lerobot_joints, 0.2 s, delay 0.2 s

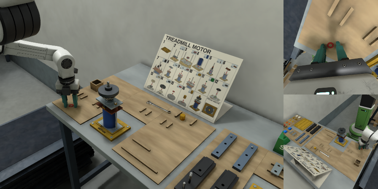R joints -100 71 120 104 -62 -68 120, 586 239 12, 0 0 -100, 71 -70 0, 35. Torso joints 520. Base. Camera 112 -620 686, 63 56 -55, 68 -73 3
{"j1.pos": -99.5, "j2.pos": 70.9, "j3.pos": 119.7, "j4.pos": 103.8, "j5.pos": -62.3, "j6.pos": -67.8, "j7.pos": 119.9, "grip.pos": 37, "t1.pos": 520.0, "forward.pos": 0.0, "left.pos": 0.0, "turn_left.pos": 0.0}

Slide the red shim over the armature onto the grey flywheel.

{"j1.pos": -99.5, "j2.pos": 70.9, "j3.pos": 119.7, "j4.pos": 103.6, "j5.pos": -62.4, "j6.pos": -67.8, "j7.pos": 120.0, "grip.pos": 28, "t1.pos": 519.7, "forward.pos": 0.1, "left.pos": 0.1, "turn_left.pos": 0.0}
